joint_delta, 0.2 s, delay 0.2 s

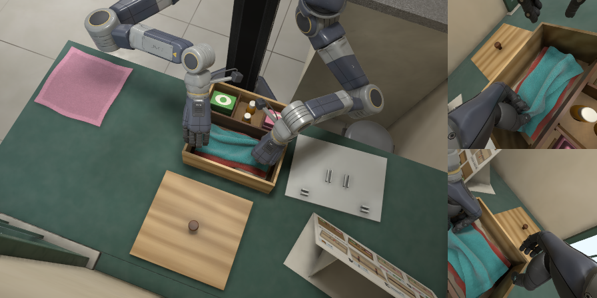R joints 22 89 -76 100 60 -84 57, 496 4 164, 0 0 -100, 94 33 0, 47, tips 15 16 124, 21 78 125, 4 78 125, -13 78 122, -28 80 109. L joints 53 66 -71 103 68 -93 23, 449 187 73, -35 0 -94, -88 35 33, 1, tips 16 -35 125, 22 -51 126, 3 -51 126, -12 -47 121, -27 -49 109. Torso joints 501. Base. Camera 896 139 1130, -36 -6 -93, -32 94 7

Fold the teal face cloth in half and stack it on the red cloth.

R500500500500500500500499i500500500m500500500r500500500l500500500 L501498499499503497500499t501480493i498511496m501506498r500500500l500500500 B500500500
